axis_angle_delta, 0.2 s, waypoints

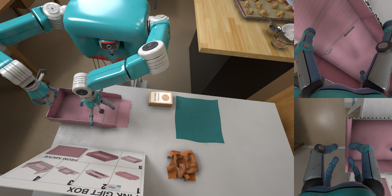R 463 -226 838, 0 0 -100, 67 74 0, 40, tips 0 -26 123, 27 0 123, 0 27 123, -26 0 123. L 456 9 807, -1 1 -100, 100 4 -1, 126, tips 0 97 106, 81 0 117, 0 -96 109, -82 0 117. Base. Camera 726 267 1488, -47 -1 -88, -13 99 5

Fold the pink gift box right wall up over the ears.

right position: 0.0 -0.3 -1.4; rotation: -0.84 0.54 -0.02 0.8; gripper: 3.7; thumb: 0.0 0.0 0.0; index: -0.7 0.0 -0.2; middle: 0.0 -0.2 0.0; ring: 0.0 0.0 0.0
left position: 0.0 0.2 -0.5; rotation: 0.61 -0.73 0.31 0.4; thumb: 0.0 -0.4 0.4; index: 0.0 0.0 0.0; middle: 0.0 0.4 0.3; ring: 0.0 0.0 0.0
base: 0.0 0.0 0.0
